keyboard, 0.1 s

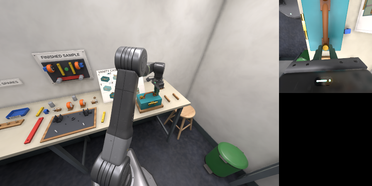R 146 490 641, 0 100 0, -40 0 92, 23. Base. Camera 613, 0 61 79, 100 0 0

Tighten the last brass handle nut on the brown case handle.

> a1 r1 e12 x9
